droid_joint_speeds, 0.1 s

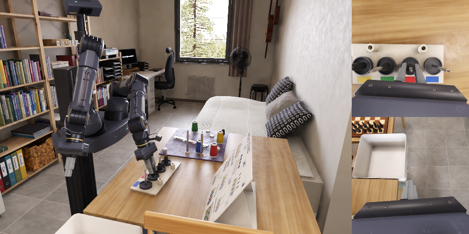R joints -12 27 -77 131 5 -5 26, 227 -543 954, 6 -53 -85, -99 -10 0, 0. L joints -45 87 16 50 -54 54 69, 480 -293 872, 34 -6 -94, -18 -98 0, 21. Torso joints 574. Base. Camera 866 -1249 1465, -26 91 -31, 96 28 0

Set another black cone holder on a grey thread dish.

[0.00, 0.00, 0.00, 0.00, 0.00, 0.00, 0.00, 1.00, -0.01, 0.05, -0.04, -0.01, -0.01, -0.05, 0.06, 0.70, 0.000, 0.000, 0.000, 0.00]
